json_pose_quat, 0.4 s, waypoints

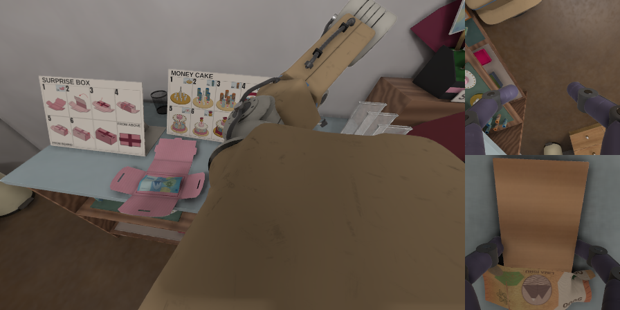R -164 -672 850, 0 0 -100, 6 100 0, 70, tips 0 -47 146, 0 39 146. L 370 122 1086, 9 0 -100, 34 94 3, 53, tips 0 35 146, 0 -34 146. Base. Head -80 46. Camera 34 -82 1346, 12 -68 -73, -98 -18 0
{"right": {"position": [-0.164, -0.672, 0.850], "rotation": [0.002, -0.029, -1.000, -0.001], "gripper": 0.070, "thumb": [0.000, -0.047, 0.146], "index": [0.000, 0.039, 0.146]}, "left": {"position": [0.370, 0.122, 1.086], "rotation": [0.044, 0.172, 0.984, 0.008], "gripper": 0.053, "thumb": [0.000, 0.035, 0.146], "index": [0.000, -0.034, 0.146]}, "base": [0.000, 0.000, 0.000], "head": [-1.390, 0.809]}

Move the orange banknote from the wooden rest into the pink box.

{"right": {"position": [-0.163, -0.672, 0.862], "gripper": 0.055, "thumb": [0.000, -0.020, 0.142], "index": [0.000, 0.001, 0.135]}, "left": {"index": [0.000, -0.035, 0.146]}, "head": [-1.389, 0.810]}
